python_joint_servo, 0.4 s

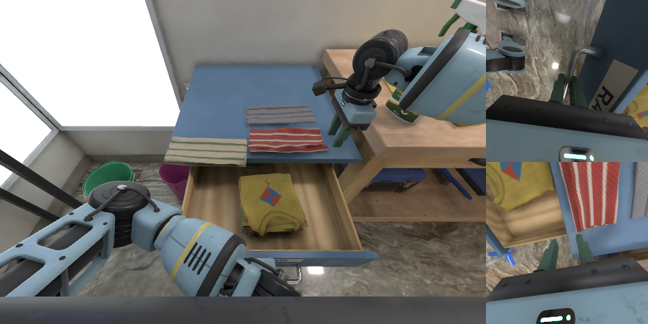R joints 120 42 -88 88 -90 92 -44, 576 -250 209, 0 1 -100, 100 0 0, 35. L joints 89 2 -105 120 43 -100 31, 262 -41 23, 24 0 -97, 97 1 24, 12. Torso joints 356. Base. Head 0 52. Camera 207 0 570, 62 0 -79, 0 -100 0
right.servo_j([2.098, 0.729, -1.529, 1.533, -1.574, 1.603, -0.771])
right.gripper.move(0.035)
left.servo_j([1.560, 0.032, -1.841, 2.096, 0.757, -1.746, 0.538])
left.gripper.move(0.012)
torso.move(0.356)
base.move(0.000, 0.000, 0.000)
head.move(0.000, 0.906)

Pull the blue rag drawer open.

right.servo_j([2.099, 0.730, -1.528, 1.535, -1.574, 1.603, -0.771])
left.servo_j([1.554, 0.024, -1.842, 2.104, 0.757, -1.754, 0.547])
left.gripper.move(0.000)
